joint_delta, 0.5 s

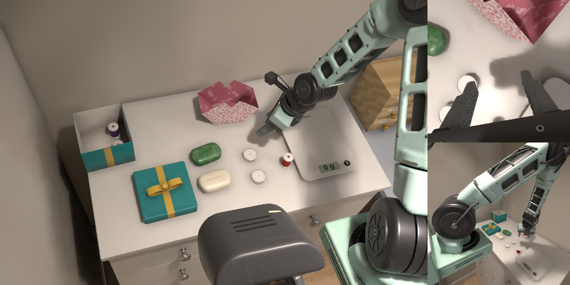R joints 23 49 22 124 -18 -5 143, 673 -90 87, 26 26 -93, 71 -71 0, 58. Torso joints 918. Camera 99 298 1016, 50 -21 -84, -28 -96 7

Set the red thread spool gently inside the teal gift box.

R525487494556494462483500
